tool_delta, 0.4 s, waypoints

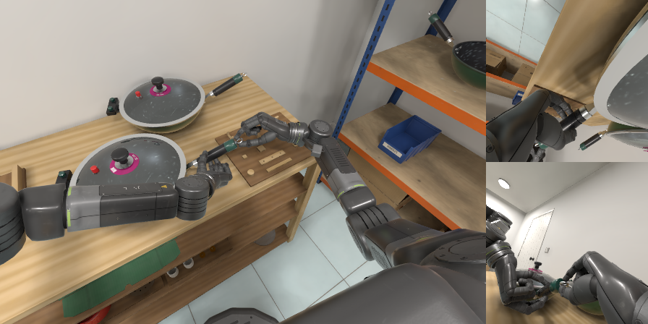R -6 479 481, -87 45 -19, -49 -83 28, 1, tips 15 36 125, 16 60 125, 7 44 74, -10 40 66, -21 39 59. L -97 526 452, -13 2 99, -46 -89 -4, 24, tips 15 -27 124, 24 -66 126, 6 -66 126, -10 -43 55, -22 -42 51. Base. Head -22 50. Camera 632, 0 77 64, 100 0 0

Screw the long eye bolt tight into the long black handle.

R500500499501500564499t500507500i501492500m500500499r500500499l499500499 L500500500500500500485t501486497i499506498m500510496r500501500l500500500 B500500500
